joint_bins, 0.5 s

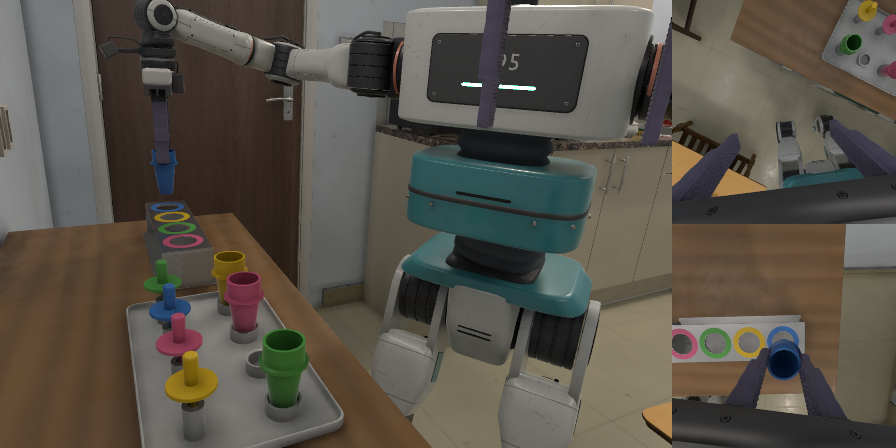R joints 93 117 -79 102 91 -104 29, 206 -620 179, 0 -1 -100, -69 -73 0, 43. L joints 128 33 -93 106 126 -98 75, 355 112 327, 0 0 -100, 0 -100 0, 128. Torso joints 342. Base. Camera 848 163 367, -82 -48 -32, -52 85 5

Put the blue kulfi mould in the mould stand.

118 133 86 133 121 179 129 80 129 128 128 127 129 127 128 255 126 128 128 128
